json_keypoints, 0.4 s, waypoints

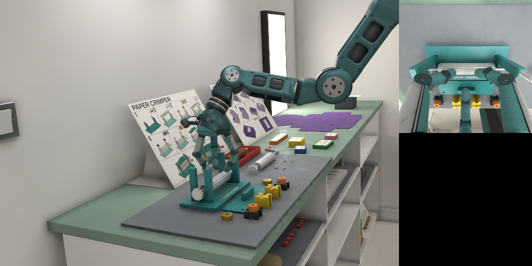R 585 -45 958, 0 0 -100, -84 -55 0, 44, tips 0 -30 153, 26 15 152, -27 16 152. Base. Camera 560 1089 1277, 6 -98 -19, -100 -4 -7
{"arm": {"points": [584.6, -44.8, 1077.7, 611.9, -27.1, 957.9, 558.5, -62.3, 957.6], "thumb": [0.0, -30.1, 152.5], "index": [25.7, 14.8, 152.4], "middle": [-27.0, 15.6, 152.2]}, "base": [0.0, 0.0, 0.000]}

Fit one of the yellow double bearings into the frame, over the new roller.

{"arm": {"points": [433.0, -7.8, 1053.6, 458.1, 8.7, 933.6, 408.2, -24.2, 933.5], "thumb": [0.0, -28.4, 152.6], "index": [25.2, 14.8, 152.2], "middle": [-24.6, 14.6, 152.4]}}
